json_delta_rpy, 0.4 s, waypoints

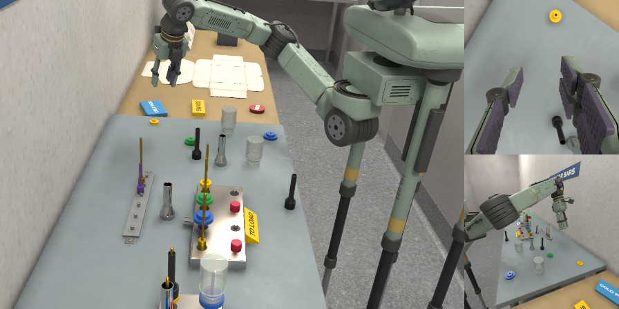R 704 -286 209, 11 -33 -94, -94 -33 0, 42. Base. Camera 883 1099 715, -25 -85 -47, -97 24 7

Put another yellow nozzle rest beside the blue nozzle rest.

{"arm": {"position": {"x": 7.7, "y": -96.9, "z": -9.0}, "rotation": {"roll": -0.3, "pitch": -0.5, "yaw": -10.0}}}
